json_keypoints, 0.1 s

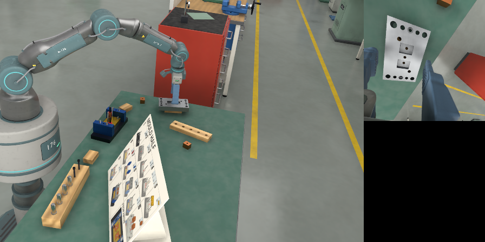R 583 480 83, -7 21 -97, -29 93 23, 90. Base. Camera 906 -1093 924, -14 83 -53, 97 23 11
{"arm": {"points": [591.2, 454.2, 200.3, 599.0, 428.8, 71.0, 566.7, 531.0, 95.8]}, "base": [0.0, 0.0, 0.000]}

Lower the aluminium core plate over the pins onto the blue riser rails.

{"arm": {"points": [591.4, 454.0, 190.3, 599.2, 428.5, 61.0, 566.9, 530.7, 85.7]}, "base": [0.1, 0.0, 0.000]}
